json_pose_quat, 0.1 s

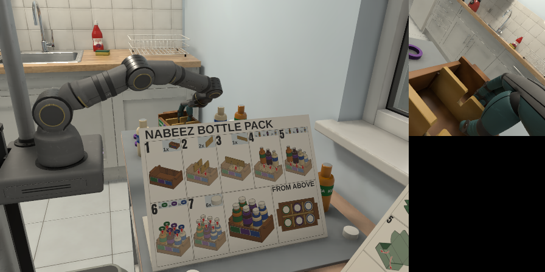R 501 249 68, -18 12 -98, -35 92 18, 30, tips 12 18 105, 18 61 106, 4 60 105. Base. Camera 219 -988 540, 26 88 -39, 96 -28 2
{"arm": {"position": [0.501, 0.249, 0.068], "rotation": [0.076, 0.186, -0.977, -0.075], "gripper": 0.030, "thumb": [0.012, 0.018, 0.105], "index": [0.018, 0.061, 0.106], "middle": [0.004, 0.060, 0.105]}, "base": [0.000, 0.000, 0.000]}

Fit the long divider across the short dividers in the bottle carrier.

{"arm": {"position": [0.501, 0.243, 0.094], "rotation": [0.035, 0.122, -0.984, -0.121], "index": [0.018, 0.060, 0.106]}}
